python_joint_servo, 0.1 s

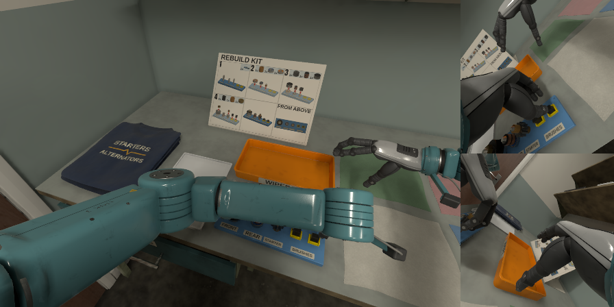R joints 95 18 -141 30 -144 -70 -112, 650 -133 139, 12 56 -82, 18 80 57, 96, tips 15 -12 123, 21 106 124, 4 106 125. L joints 69 -1 -79 91 23 -95 80, 487 -81 79, 0 1 -100, -100 2 0, 22, tips 15 -29 124, 21 -65 125, 4 -65 125. Torso joints 282. Base. Head 20 41. Camera 157 29 545, 71 26 -66, 34 -94 0
right.servo_j([1.663, 0.317, -2.466, 0.524, -2.507, -1.221, -1.953])
right.gripper.move(0.096)
right.move_thumb(0.015, -0.012, 0.123)
right.move_index(0.021, 0.106, 0.124)
right.move_middle(0.004, 0.106, 0.125)
left.servo_j([1.212, -0.011, -1.385, 1.589, 0.409, -1.662, 1.390])
left.gripper.move(0.022)
left.move_thumb(0.015, -0.029, 0.124)
left.move_index(0.021, -0.065, 0.125)
left.move_middle(0.004, -0.065, 0.125)
torso.move(0.282)
base.move(0.000, 0.000, 0.000)
head.move(0.352, 0.720)

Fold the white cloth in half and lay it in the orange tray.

right.servo_j([1.660, 0.315, -2.466, 0.519, -2.506, -1.223, -1.952])
left.servo_j([1.309, -0.059, -1.414, 1.508, 0.506, -1.637, 1.421])
left.gripper.move(0.021)
